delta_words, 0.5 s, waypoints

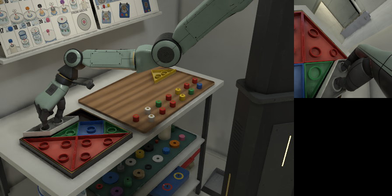R -358 665 1013, -16 98 13, -63 0 -78, 12, tips 20 34 149, 21 76 151, 9 54 76, -13 52 68. Base. Camera 718, 0 48 88, 100 -1 0

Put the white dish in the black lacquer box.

R left 1 down 12 near 1 close 12t502516496i502485495m500500500r500499500 B500500501
